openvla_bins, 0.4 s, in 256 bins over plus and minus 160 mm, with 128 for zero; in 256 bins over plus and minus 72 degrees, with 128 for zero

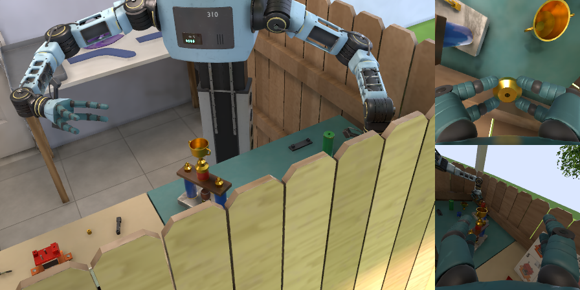R -350 -73 1175, 93 23 -29, -35 30 -89, 112, tips 19 -66 131, 19 66 131, -19 66 131, -19 -66 131. L 462 77 1316, 9 79 61, 61 -53 59, 23, tips 19 19 108, 19 -20 108, -19 -19 108, -19 19 108. Base. Camera 1035, -8 -78 -62

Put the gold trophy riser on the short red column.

128 128 128 128 128 128 255 128 128 128 128 128 128 128 128 128 128 128 128 80 100 86 130 145 141 45 128 128 128 128 128 128 128 128 128 128 128 128 128 128 128
